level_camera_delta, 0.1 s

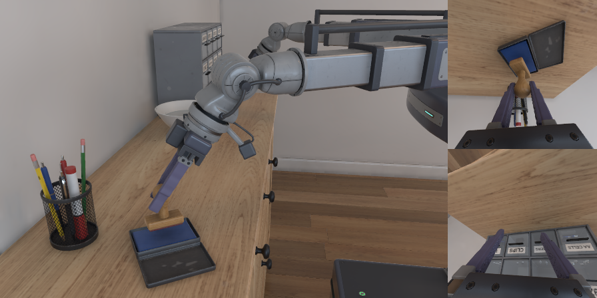R 72 309 1458, -49 82 29, -51 0 -86, 80. L -115 312 574, -55 83 -6, 11 0 -99, 30. Camera 398, 0 36 93, 100 1 0

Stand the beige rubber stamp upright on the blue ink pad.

R500500500 L499500501500500500492
